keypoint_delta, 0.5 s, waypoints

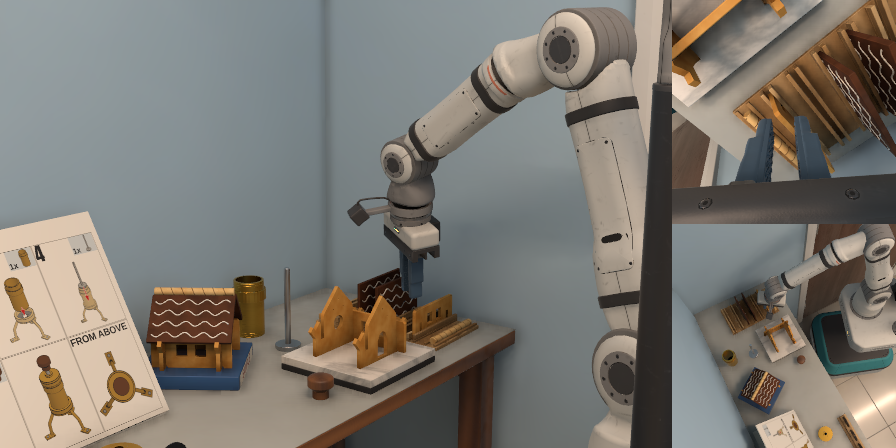R 120 470 1593, 4 98 21, -36 -18 91, 17. Camera 568, 0 22 97, 100 1 0

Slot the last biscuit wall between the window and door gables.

R510520528565477542533491518
